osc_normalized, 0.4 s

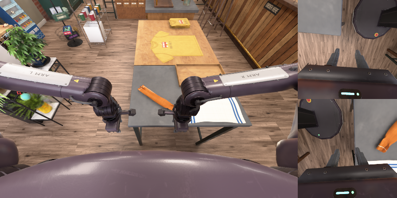R 314 -136 91, 0 0 -100, 100 1 0, 44. L 313 156 91, 0 0 -100, -100 -1 0, 44. Base. Head 0 57. Camera 125 2 645, 54 0 -84, 0 -100 0

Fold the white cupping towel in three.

[0.000, -0.002, 0.000, 0.000, 0.000, 0.000, 0.20, 0.000, -0.002, 0.000, 0.000, 0.000, 0.000, 0.19, 0.000, -0.686, -0.004, 0.000, 0.000]
